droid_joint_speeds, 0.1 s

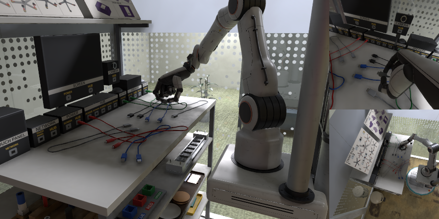R joints 50 17 107 32 71 -90, 511 -255 55, -1 43 -90, 100 1 -1, 3, tips 24 50 154, 25 84 156, 9 64 89, -15 61 79, -31 60 72. Torso joints 442. Base. Camera 2 884 415, 39 -87 -30, -91 -41 -1

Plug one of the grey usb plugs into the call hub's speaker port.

[-0.30, -0.28, 0.29, 0.35, -1.01, 0.84, 1.00, 0.005, 0.016, -0.002, 0.004, -0.011, -0.005, 0.000, 0.000, 0.000, 0.000, 0.000, 0.000, 0.000, 0.000, 0.000, 0.000, 0.000, 0.000, 0.00]
